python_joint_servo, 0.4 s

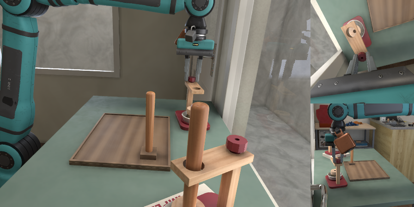R joints 0 8 87 0 85 -89, 745 -3 139, 0 0 -100, -100 1 0, 23. Camera 695 -722 299, -9 94 -34, 99 11 4
arm.servo_j([0.003, 0.145, 1.518, -0.003, 1.478, -1.561])
arm.gripper.move(0.023)

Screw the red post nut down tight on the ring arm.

arm.servo_j([0.005, 0.146, 1.516, -0.001, 1.481, -0.895])
arm.gripper.move(0.038)
